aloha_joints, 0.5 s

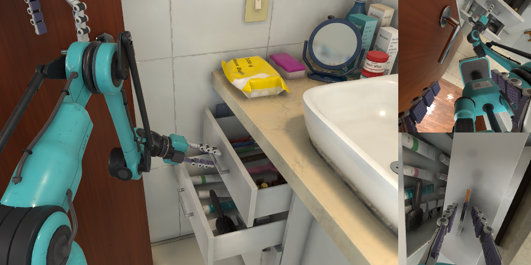R joints -22 73 164 -62 69 -11, 682 -146 636, 63 -63 -44, 31 -31 90, 36. L joints -12 -7 85 0 90 12, 406 98 1079, 0 0 -100, 0 -100 0, 116. Torso joints 13. Camera -113 -530 1349, 72 39 -57, 48 -88 0
[-0.214, -0.124, 1.491, -0.001, 1.570, 0.215, 1.00, -0.378, 1.268, 2.869, -1.080, 1.207, -0.187, 0.31, 0.013]

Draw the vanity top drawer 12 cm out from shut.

[-0.215, -0.125, 1.491, -0.001, 1.570, 0.215, 1.00, -0.472, 1.080, 2.847, -1.018, 1.299, -0.160, 0.96, 0.013]
